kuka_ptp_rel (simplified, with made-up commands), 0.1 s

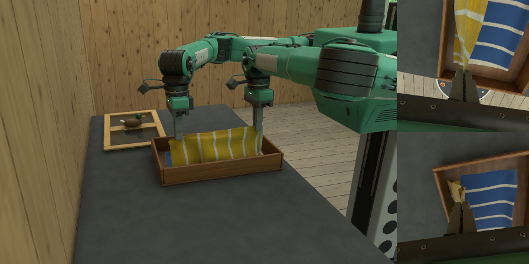R joints 95 6 -90 63 -84 89 -121, 690 45 132, 1 6 -100, -2 -100 -6, 2. L joints 104 25 -96 118 101 -88 91, 441 46 132, -1 7 -100, -1 -100 -7, 2. Torso joints 531. Base. Camera 861 940 522, -23 -89 -39, -97 26 -2

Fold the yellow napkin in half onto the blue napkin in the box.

R: PTP_REL {A1 -1.13, A2 2.45, A3 0.23, A4 2.14, A5 -0.31, A6 -1.82, A7 -0.38}
R: GRIP(0.0)
L: PTP_REL {A1 -0.40, A2 -2.67, A3 -1.03, A4 -1.54, A5 -0.55, A6 0.18, A7 0.94}
L: GRIP(0.0)
SET_torso({t1 -0.8})
